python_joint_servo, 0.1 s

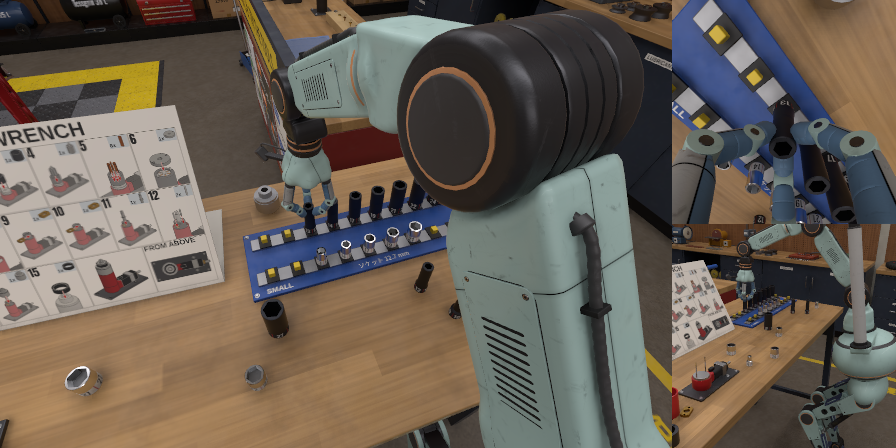R joints -10 22 85 -1 62 78, 511 92 82, 0 2 -100, 37 -93 -2, 14, tips 0 -16 145, 13 7 144, -13 7 144. Torso joints 179. Base. Camera 53 185 565, 62 -21 -75, -32 -95 0
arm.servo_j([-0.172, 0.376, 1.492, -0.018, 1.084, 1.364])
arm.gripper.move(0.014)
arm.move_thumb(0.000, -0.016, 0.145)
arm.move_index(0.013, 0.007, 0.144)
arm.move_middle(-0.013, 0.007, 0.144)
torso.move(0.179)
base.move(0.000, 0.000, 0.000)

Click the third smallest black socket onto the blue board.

arm.servo_j([-0.172, 0.374, 1.490, -0.018, 1.087, 1.364])
arm.gripper.move(0.000)
arm.move_thumb(0.000, -0.011, 0.143)
arm.move_index(0.007, 0.003, 0.141)
arm.move_middle(-0.006, 0.004, 0.141)
